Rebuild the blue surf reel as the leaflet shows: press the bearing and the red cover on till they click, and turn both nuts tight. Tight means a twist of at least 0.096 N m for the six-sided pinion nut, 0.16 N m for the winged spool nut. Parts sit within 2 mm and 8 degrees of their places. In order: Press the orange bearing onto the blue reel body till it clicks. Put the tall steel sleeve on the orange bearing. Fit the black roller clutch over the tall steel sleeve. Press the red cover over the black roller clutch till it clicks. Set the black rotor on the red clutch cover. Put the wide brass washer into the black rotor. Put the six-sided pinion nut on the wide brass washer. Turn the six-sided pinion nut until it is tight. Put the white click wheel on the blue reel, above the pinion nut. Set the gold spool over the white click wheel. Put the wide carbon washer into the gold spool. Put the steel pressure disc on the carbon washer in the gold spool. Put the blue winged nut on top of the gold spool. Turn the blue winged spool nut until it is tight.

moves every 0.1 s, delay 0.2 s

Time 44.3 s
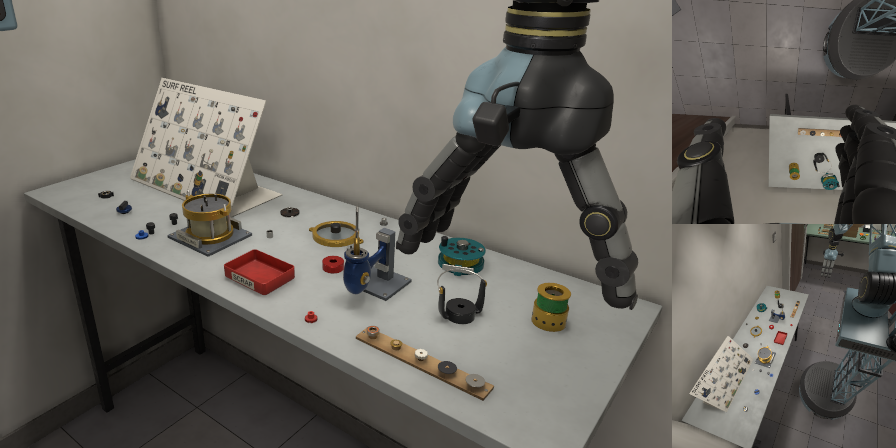C526 R538566363500600500422500562152t500408676i530590678m500590678r470590678e460411369

hold
Ri500503499r500503499
Ri500513494r500513494
Ri500520490r500520490
Ri500528483r500528483
Ri500522485r500522485
Ri500512491r500512491
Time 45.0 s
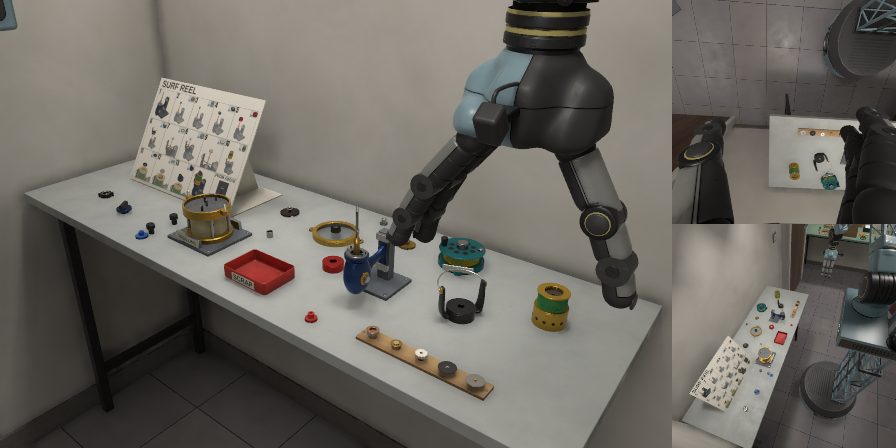C526 R538566363500600500422500562152t500408676i530611668m500590678r470611668e460411369

Ri500506495r500506495
Ri500503497r500503497
hold
Ri500502498r500502498 B505500500
Ri500504496r500504496 B519500500
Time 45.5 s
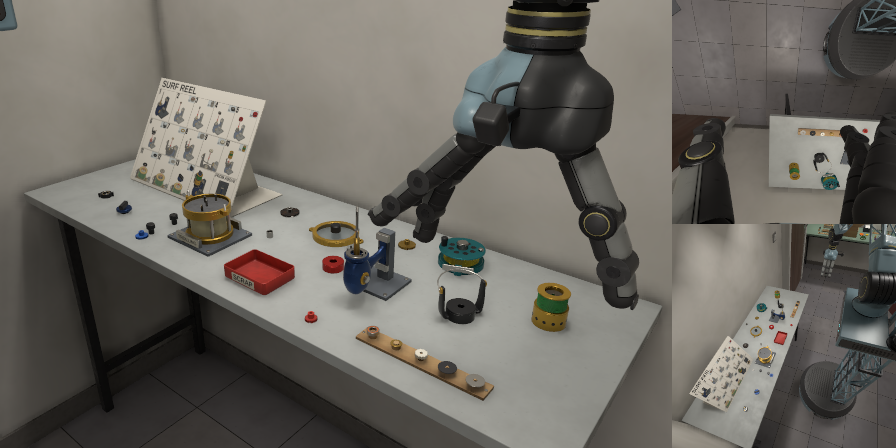C526 R538566363500600500422501562152t500407676i530623659m500590678r470623659e460411369

Ri500504496r500504496 B535500500
B545500500
Ri500504496r500504496 B544500501
B533500501
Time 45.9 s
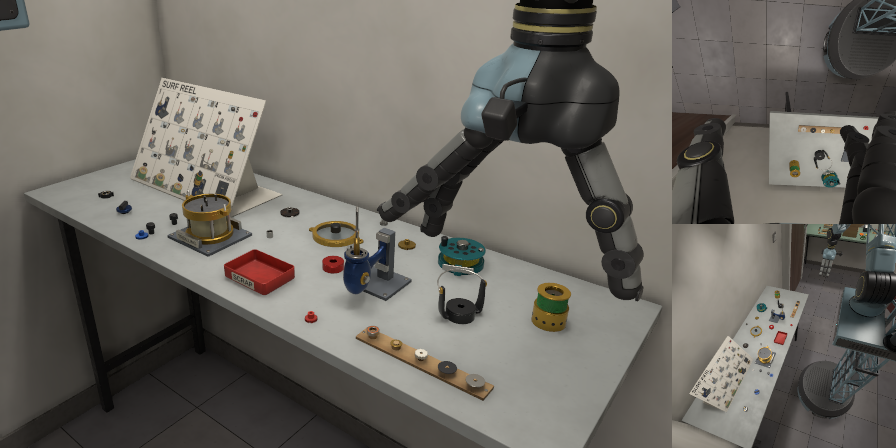C526 R545566373501600500422500562152t500407676i530622660m500590678r470622660e467411378

B516500500
hold
hold
hold
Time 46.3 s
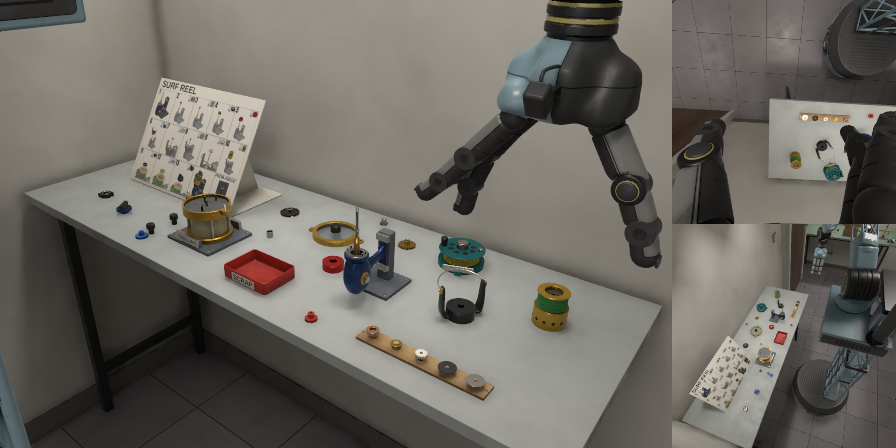C526 R551566380500600500422501562152t500407676i530622660m500590678r470622660e473411385

hold
hold
hold
hold
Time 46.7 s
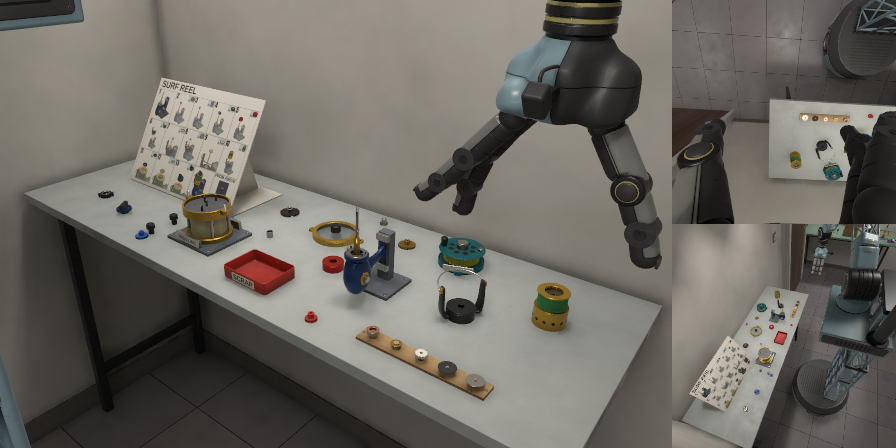C526 R551566380500600500422500562152t500407676i530622660m500590678r470622660e473411385

hold
hold
hold
R499501502500501500500t500503500i500503497m500497500r500503497
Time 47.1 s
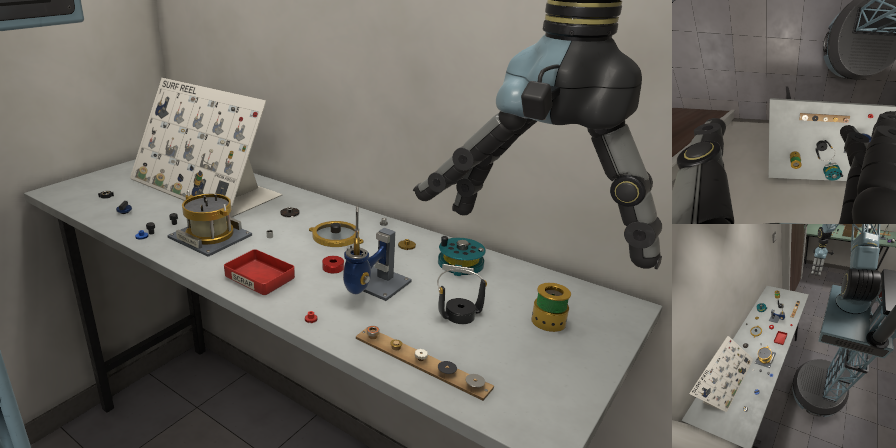C526 R551566379500600500422501562152t500407676i530622660m500590678r470622660e473411385

R498503504500502500500t500507500m500493500
R497505506500503501500t500510500m500491500
R496507507500504501500t500510500m500490500
R495509509500505500500t500510499m500490499
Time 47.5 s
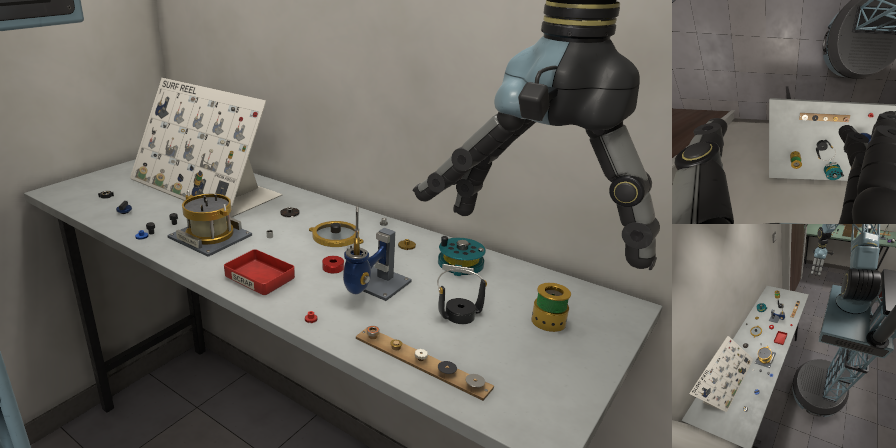C526 R550567380500600500423500564149t500413676i530621660m500585679r470621660e473411385

R494510511500506500500t500508499m500490499
R493511514500508500500t500507500m500490500
R493513515500509500500t500506500m500490500
R492515517500510500500t500507500m500489500
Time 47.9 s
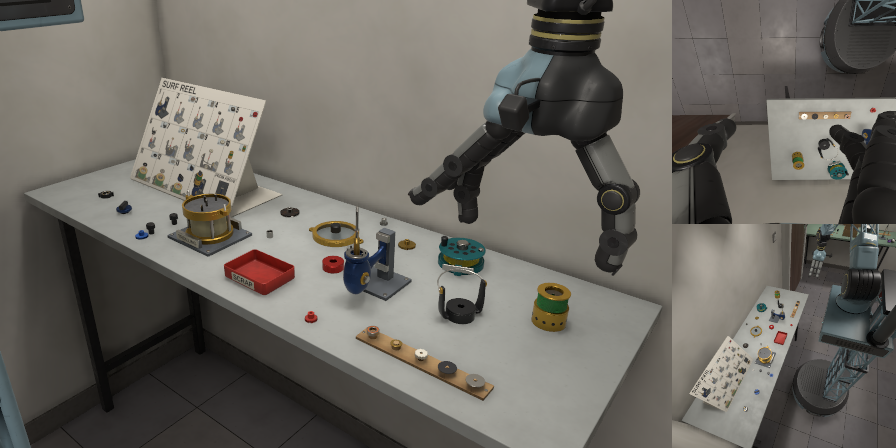C526 R548570384500600500428500570124t500424676i530621660m500571678r470621660e475412388

R490517518500510500500t500507500m500488500
R489519521500511500500t500508500m500488500
R488520522500513500500t500508499m500488500
R488521524500513500500t500509500m500489498
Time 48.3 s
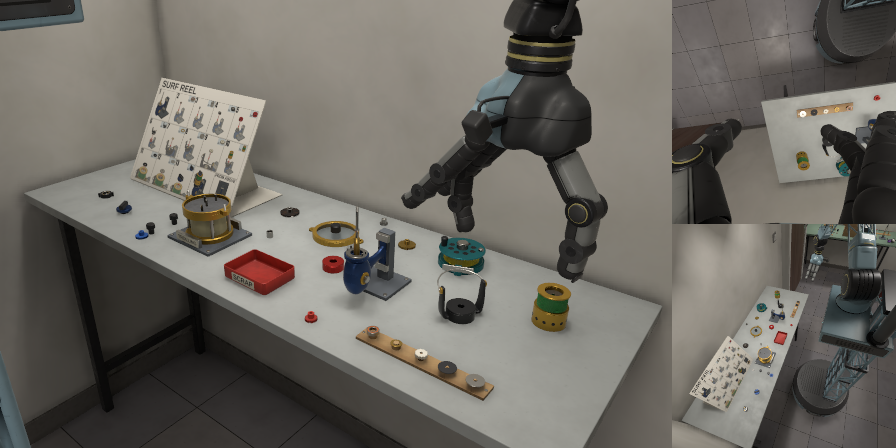C526 R545577391500600500439500579104t500431676i530621660m500558678r470621660e479414394

R488522523499513500500t500509500m500489493
R488522523500513500500t500509500m500489488
R489521524500514500500t500509500m500489485
R488521523500514500500t500509500m500490489
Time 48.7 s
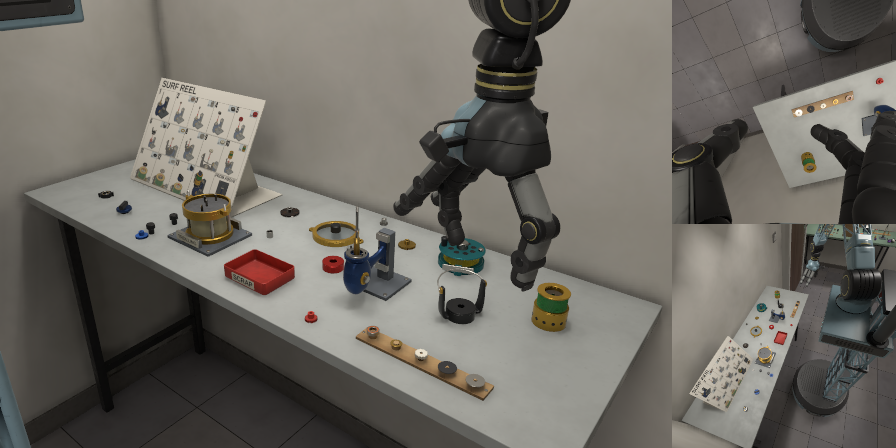C526 R540586400500600500455500589079t500440676i530621660m500543674r470621660e484417403

R488522524500513500500t500510496m500490494
R488522524500513500500t500511491m500490498
R488522523500513500500t500511486m500494499
R488522523500513500500t500511485m500496500
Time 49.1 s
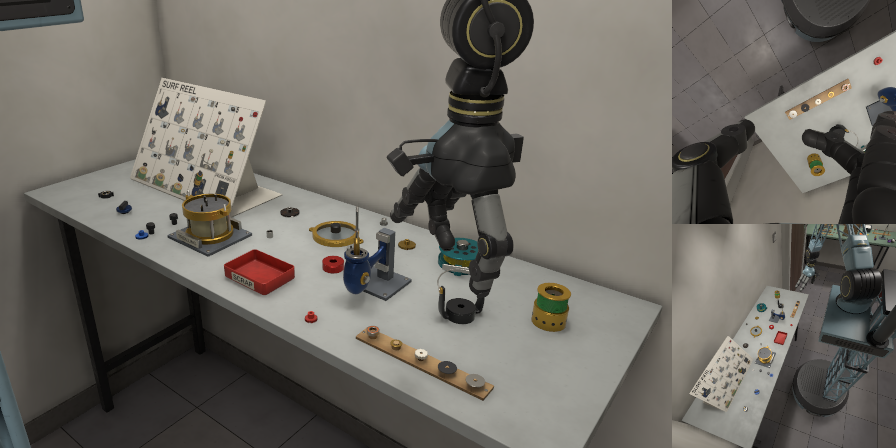C526 R535595410500600500473500596055t500452674i530621660m500530660r470621660e488421412

R488521523500514500500t500510490
R488521524500514500500t500508495
R487522524500513500500t500507499
R488522524499513500500t500506500
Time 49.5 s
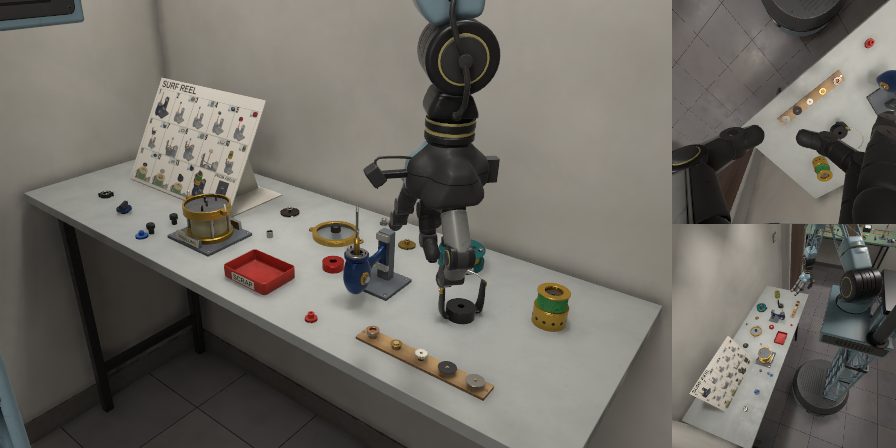C526 R530605421500600500495500600034t500467658i530621660m500525660r470621660e492426421

R488522523499513500500t500499500m500499499
R488521524500513500500t500503500i500505496m500499500r500505496
R488521523500514500500
R488522523500514500500
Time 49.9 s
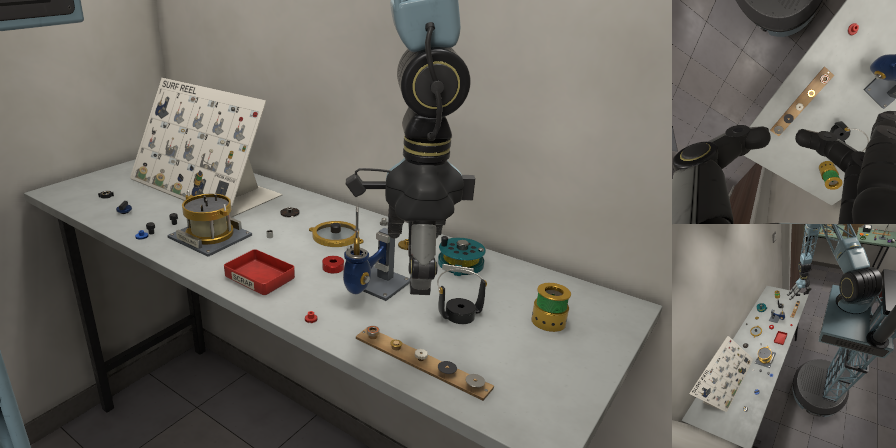C526 R526613429500600500511500599030t500471658i530621660m500524660r470621660e496433431

R488522523500513500500t500502500i500501499r500501499
R488521523500512500500
R489520522500512500500
R489519520500512499500
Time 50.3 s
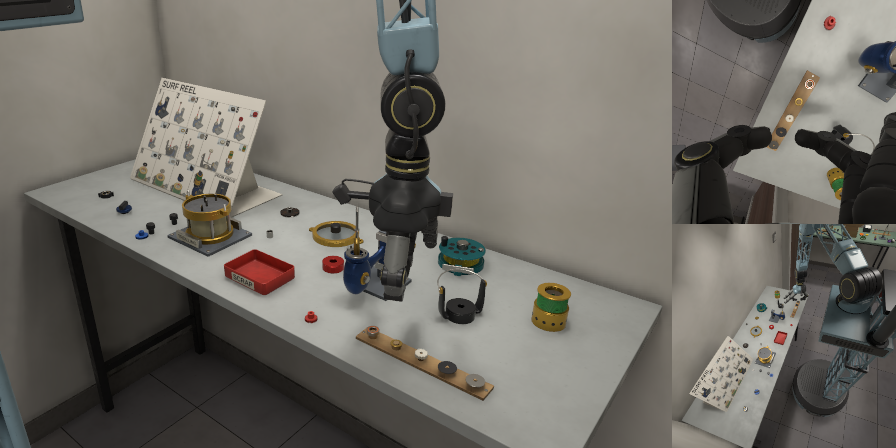C526 R521622438500600500530500595027t500473658i530625656m500524660r470625656e498440440

R490518519500511499500
R491517517500509500500
R493516515500508500500
R494516511500507500500
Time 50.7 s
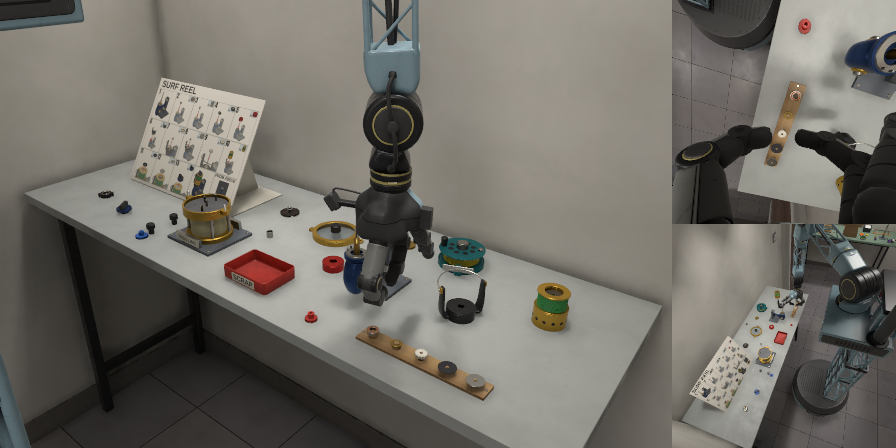C526 R517629446500600500545500589027t500473658i530625656m500524660r470625657e500447447

R496516509500505500500
R497515506501503500500
R498513505501502500500
R498510502500502500500
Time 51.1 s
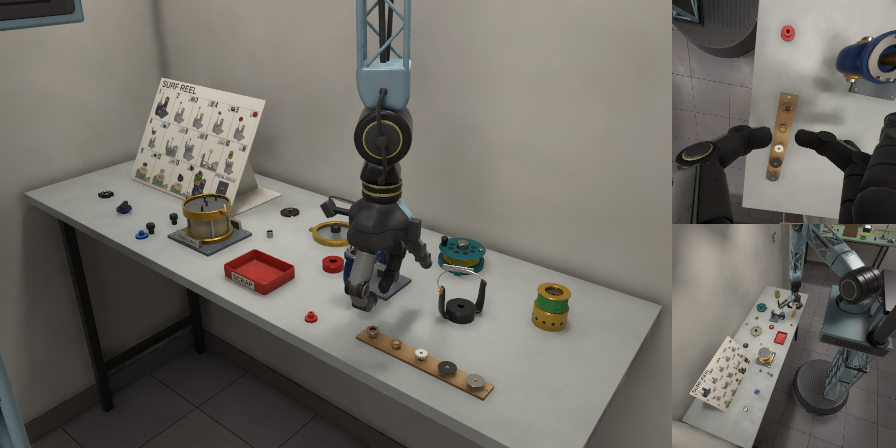C526 R514637451500600500553500585027t500473658i530625656m500524660r470625657e501453450

R498509502
R499506502500501499500
R500504501
R500503500
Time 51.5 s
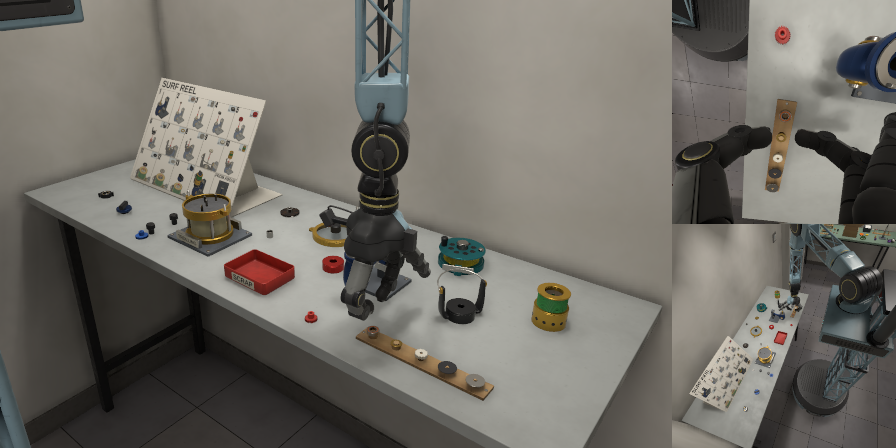C526 R514640452500600500555500584027t500473658i530625656m500524660r470625657e501457451

R500502500500500500500
hold
hold
hold
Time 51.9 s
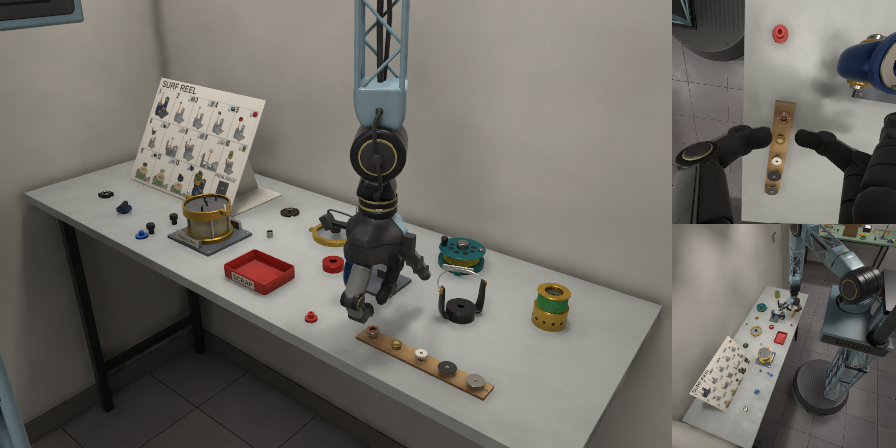C526 R514642453500600500555500583027t500473658i530625656m500524660r470625657e502458451

hold
hold
R500509500
R499518501
R499525501
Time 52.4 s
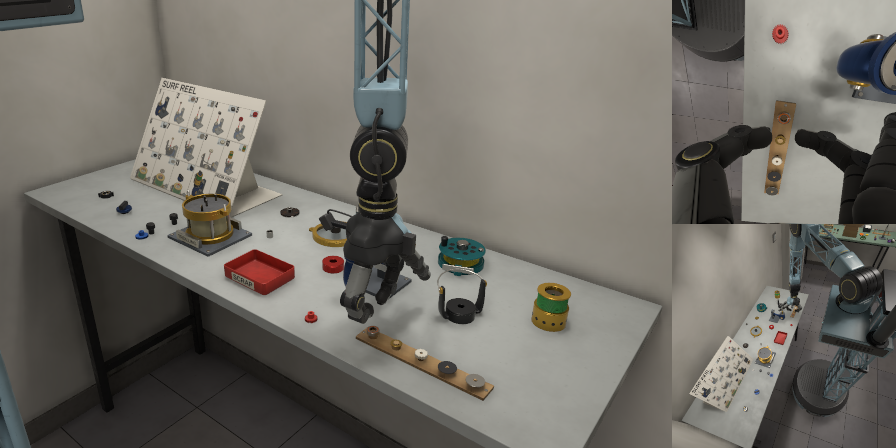C526 R514642452500600500555500583027t500473658i530625656m500524660r470625656e502459451

R501523501
R499518500
R500511500
hold
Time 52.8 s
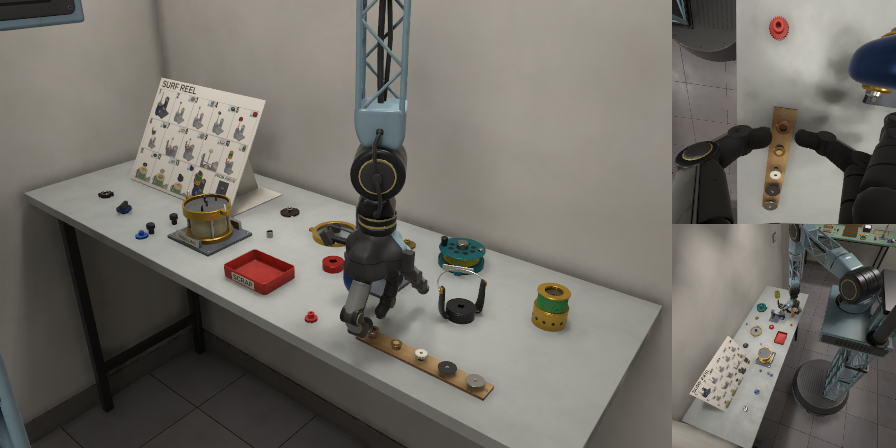C526 R514652453500600500555500583027t500473658i530625656m500524660r470625657e503468451

R500501500
hold
Rt500503500m500496500
Rt500504500m500495500
Rt500504500m500495500
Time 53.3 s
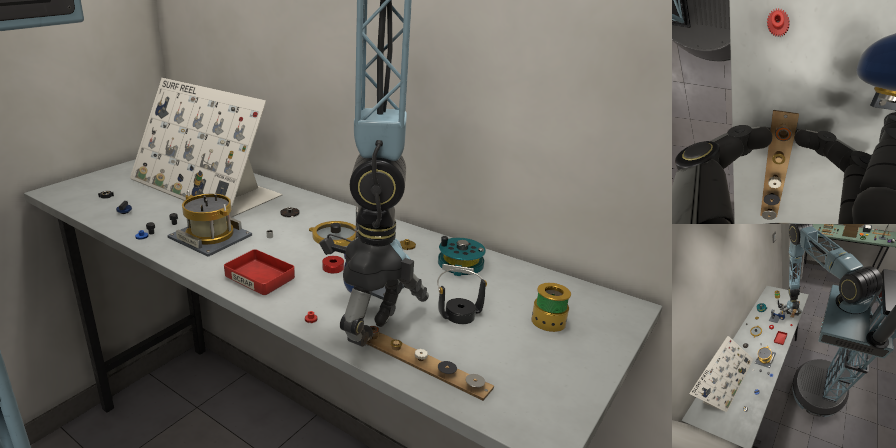C526 R514653453500600500555500583027t500473658i530625656m500524660r470625657e503469451

Rt500504500m500495500
Rt500504500m500495500
Rt500504500m500495500
Rt500504500m500499500
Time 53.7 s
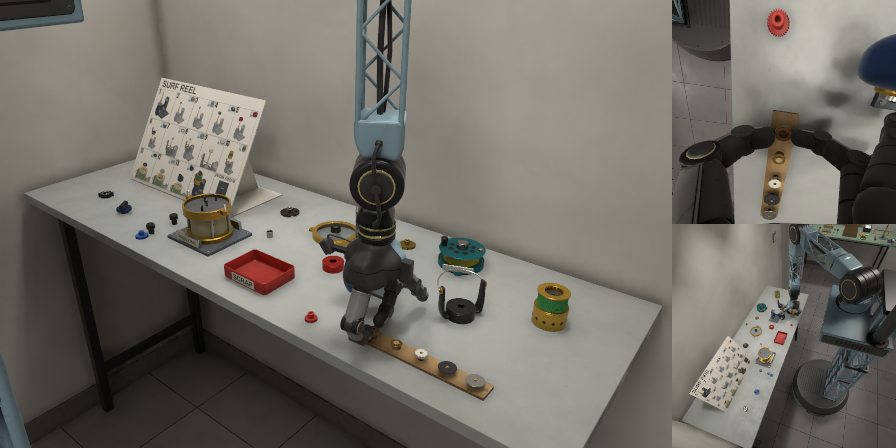C526 R514653453500600500555500583016t500478658i530625656m500517660r470625657e503469451

Rt500500499i500499501m500497499r500499501
Rt500502498i500495504m500494497r500495504
Ri500493506r500493506
Rt500503498i500493506m500493497r500493506
Ri500492506m500494497r500492506
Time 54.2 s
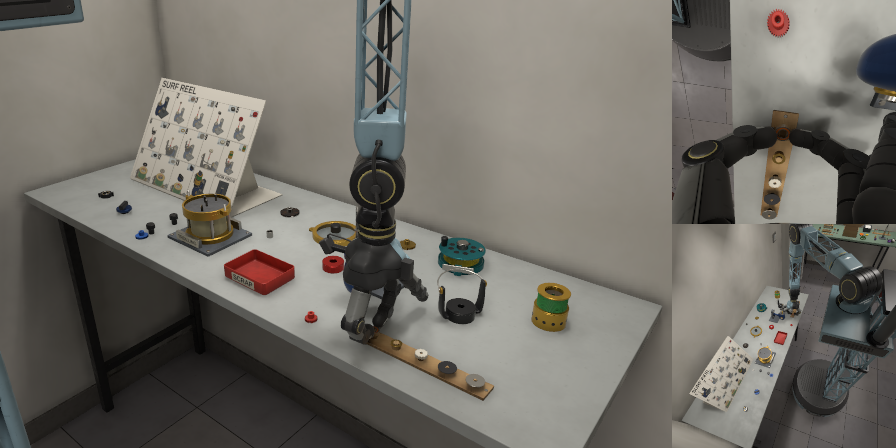C526 R514653453500600500555500583014t500479658i530621660m500516660r470621660e503469451

Ri500492506r500492506
Ri500492506r500492506
Ri500492505r500492505
hold
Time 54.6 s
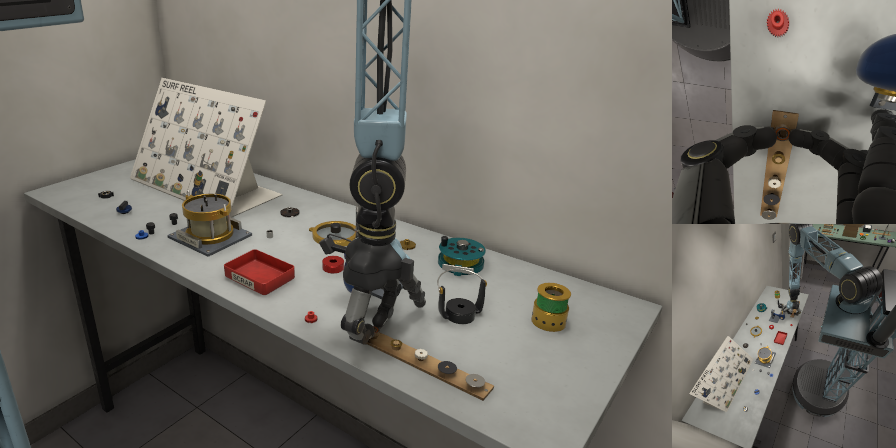C526 R514653453500600500555500583014t500479658i530612667m500516660r470612667e503469451

R500496500
R500492500i500495503r500495503
R500485500i500494503r500494503
R499479500
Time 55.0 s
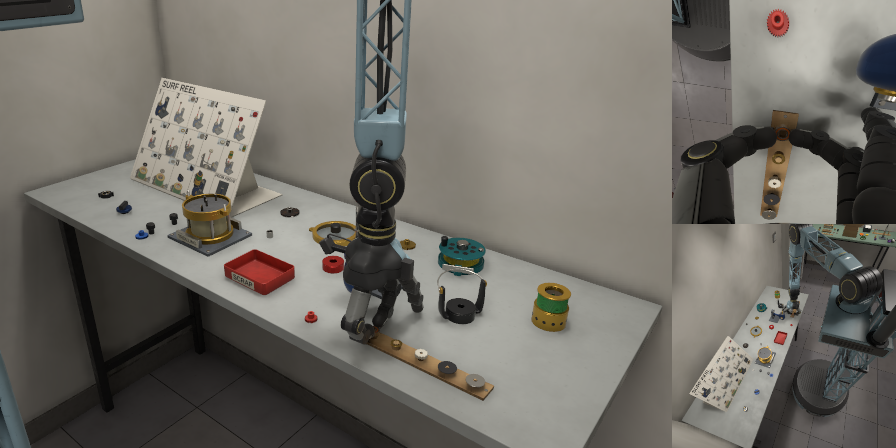C526 R514651453500600500555500583014t500479658i530605671m500516660r470605671e503467451

R500468501
R500459502
R500447504
R499440507500501501500
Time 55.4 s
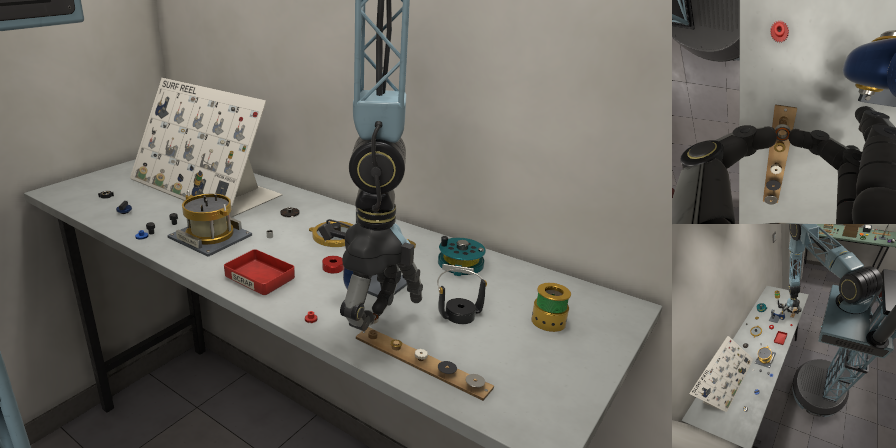C526 R514642453500600500555500583014t500479658i530600674m500516660r470600674e501455451

R498436515500502501500
R495439524500503501500
R493447536499504500500e469452541
R491457544499505500500e468462549
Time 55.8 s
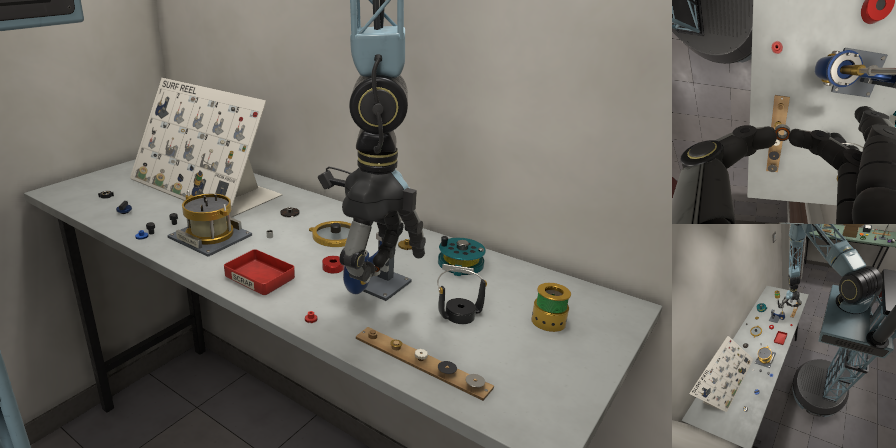C526 R513618457500600501557499582014t500479658i530600674m500516660r470600674e493432456

R491473547500505501500e473477548
R492486543500505501500e479489541
R494495533
R495498524500502500500
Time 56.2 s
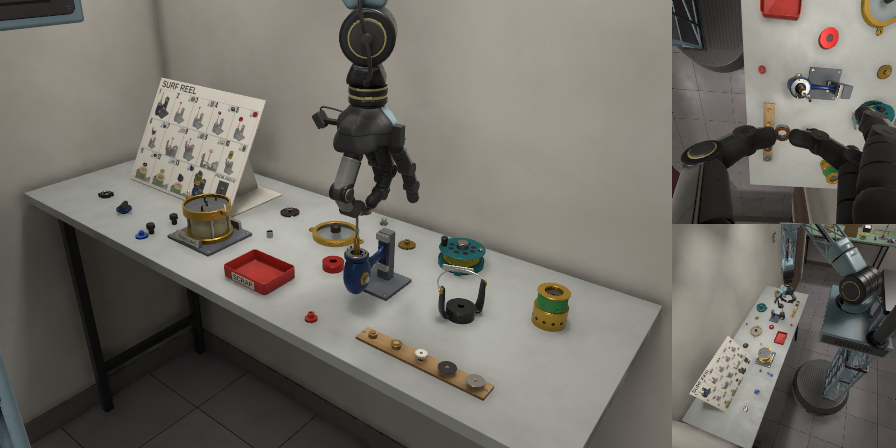C526 R509602476500600500563500578014t500479658i530600674m500516660r470600674e482421474

R496499515500502500500
R498500508
R500500504
hold
